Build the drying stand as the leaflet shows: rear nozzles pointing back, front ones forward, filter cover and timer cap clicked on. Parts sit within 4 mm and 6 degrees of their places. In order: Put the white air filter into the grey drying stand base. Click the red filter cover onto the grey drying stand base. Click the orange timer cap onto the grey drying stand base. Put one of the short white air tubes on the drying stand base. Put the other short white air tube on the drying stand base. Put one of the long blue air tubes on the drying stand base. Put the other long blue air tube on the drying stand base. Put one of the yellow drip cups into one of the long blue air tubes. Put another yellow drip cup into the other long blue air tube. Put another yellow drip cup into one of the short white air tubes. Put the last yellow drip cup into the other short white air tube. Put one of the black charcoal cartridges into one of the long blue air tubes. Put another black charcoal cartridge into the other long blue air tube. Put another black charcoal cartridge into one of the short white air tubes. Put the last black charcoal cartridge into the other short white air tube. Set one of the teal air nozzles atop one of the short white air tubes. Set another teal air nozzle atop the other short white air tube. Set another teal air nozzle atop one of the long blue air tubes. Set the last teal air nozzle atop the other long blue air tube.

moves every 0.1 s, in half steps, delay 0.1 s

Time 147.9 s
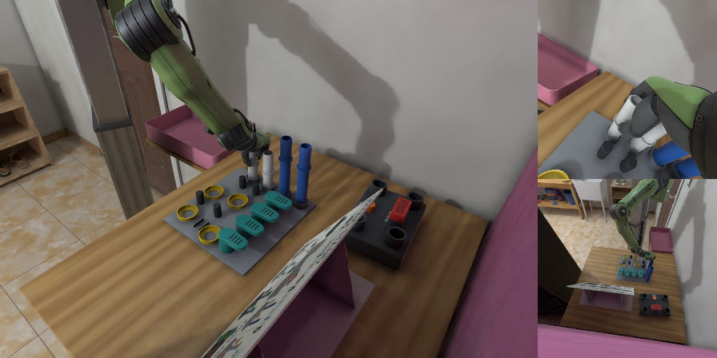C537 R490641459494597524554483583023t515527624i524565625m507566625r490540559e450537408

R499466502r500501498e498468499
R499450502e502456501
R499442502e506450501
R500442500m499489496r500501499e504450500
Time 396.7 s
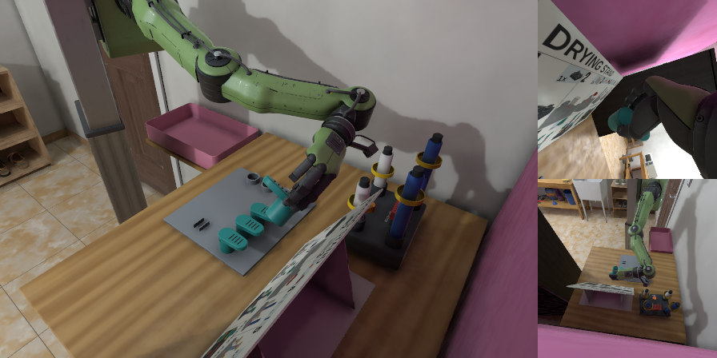C537 R515596365435571473494460409034t515522624i523571625m505571625r490543556e477564424

R546482529511504468500
R547486530511504468500
R548488533510504467500
R549488534510504467500
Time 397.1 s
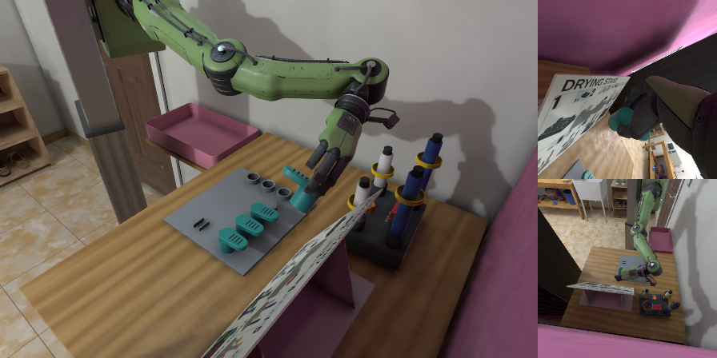C537 R525593371451585481483470406034t515522624i523571625m506571625r490543556e481561426

R550488537511506468500
R550488540511506468500
R551488543513506470500
R551488543513506470500
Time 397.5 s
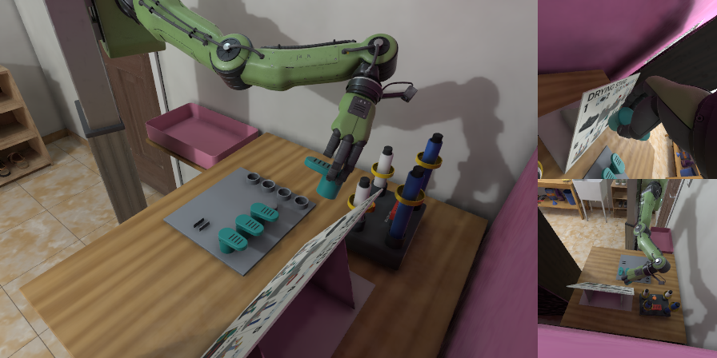C537 R536591379471595490473482405034t515522624i523571625m506571625r490543556e485559430

R549490544514508471500
R550492547516508472500
R549496549516508475500
R544502548516508479500
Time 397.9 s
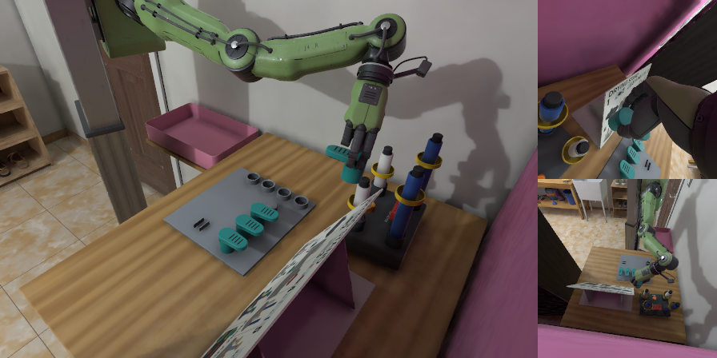C537 R547590389491600501466498406034t515522624i523571625m506571625r490543556e490557435

R538514543515508484500
R529526534510506490500
R518532523506504495500
R509532512
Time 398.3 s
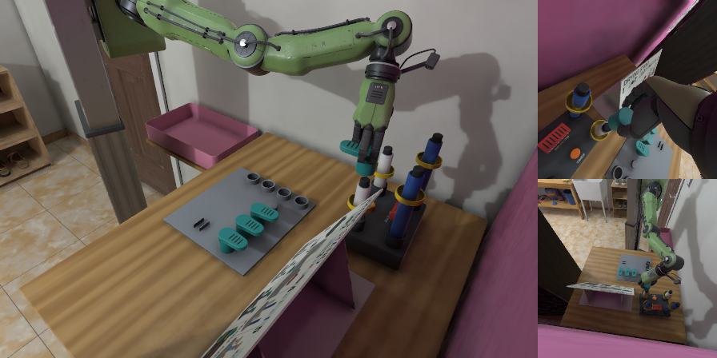C537 R555593397501599510462510408034t515522624i523571625m506571625r490543556e494556440

R502522504503502500500
R499510502
R499502502500500500500
hold
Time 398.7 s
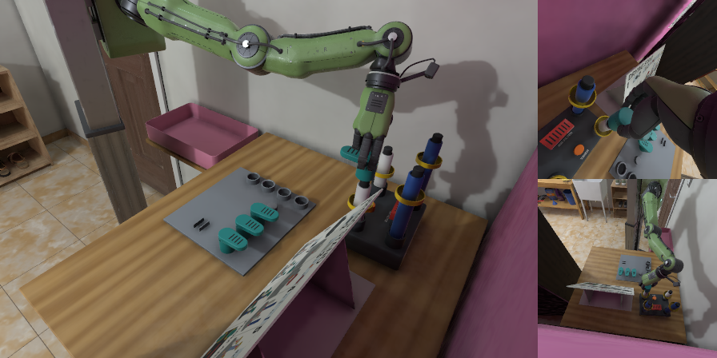C537 R555597398501599512461512409034t515522624i523571625m506571625r490543556e495557442

hold
R502506501497502498500
R504514501495504496500
R503522502
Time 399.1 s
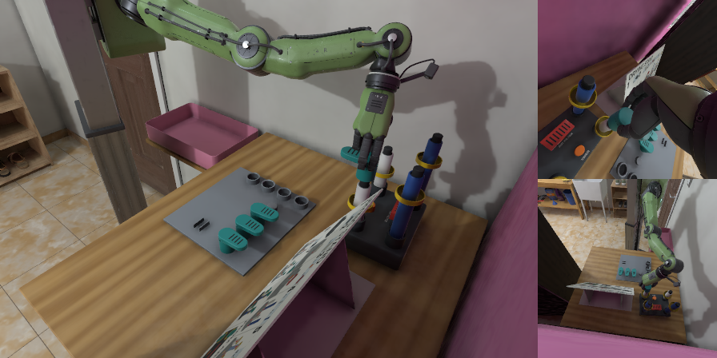C537 R556598398502599510460510409034t515522624i523571625m506571625r490543556e495557442

R500524500
R499522502499500502500
R500518500
R499516502
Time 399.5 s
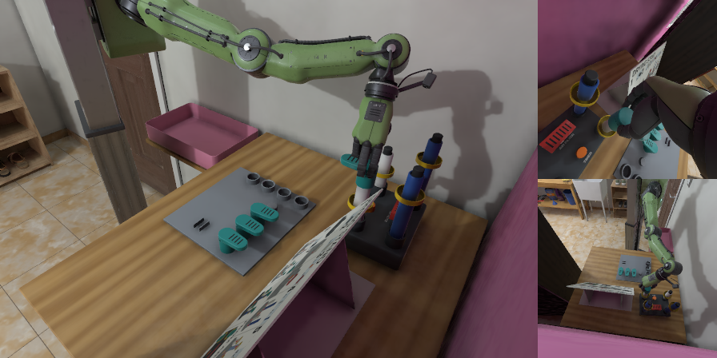C537 R556603398502600509459509409034t515522624i523571625m506571625r490543556e495559443

R500512500t500520495m501491498
R500506500
hold
hold
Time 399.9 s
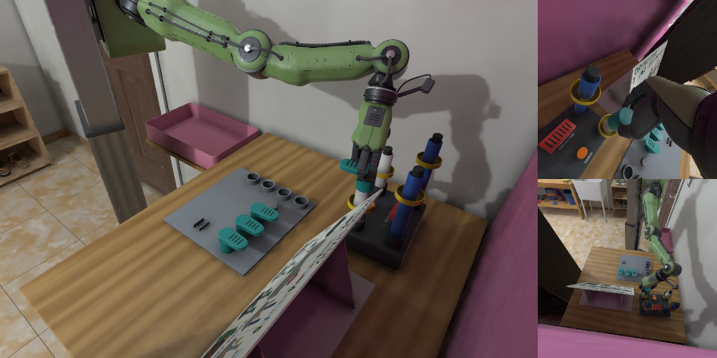C537 R556605398502600509459509409034t514522624i523571625m507572625r490543556e495559443

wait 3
Rt503519495m499489496
hold
hold
R500502500t502516497i499492498m500492498
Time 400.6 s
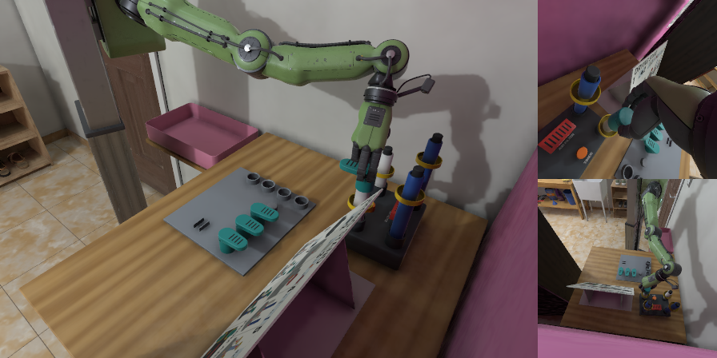C537 R556605398502600509459509409034t514522624i523571625m506572625r490543556e495559443

R500508500t501513497i500493498m500494498
R500512500t501511498i500494499m500495499
R500514500t501509498i500495499
R502512501t501508499m500496499
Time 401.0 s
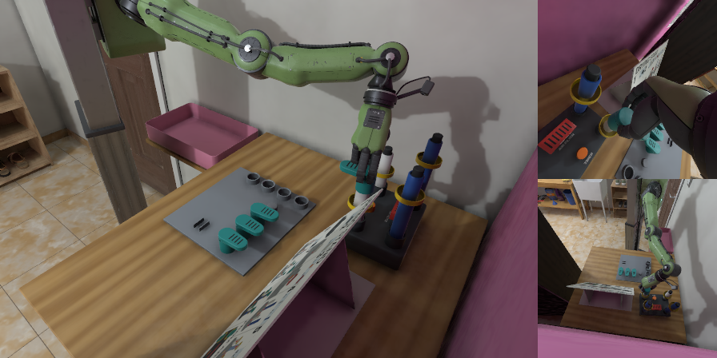C537 R556606398502600509459509409035t514521624i524571625m506572625r490543556e496560444

R502510501i499496499
R500508500t501507499
R500508500t501505499i499497499m500497499
Rt500502500i500499500m500499500
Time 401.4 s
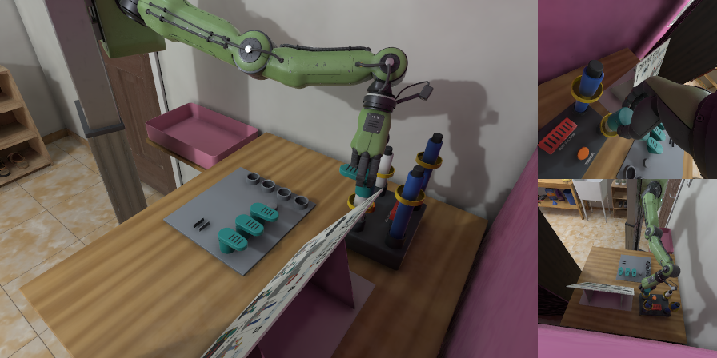C537 R556609398502600509459509409036t515521625i524571625m506572625r490543556e496560444

Rt500499500i500501500m500501500
Rt500498500i501502500m500503500
Rt500497500i500504500m500504500
Rt500496500i500505500m500505500
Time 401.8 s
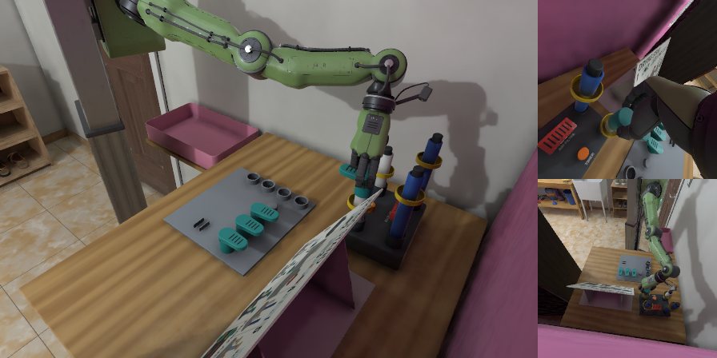C537 R556609398502600509459509409039t515519625i524572625m506573625r490543556e496560444

Rt500495500i500507500m500506500r500498504
Rr500499505
Rr500499505
Rr500499506
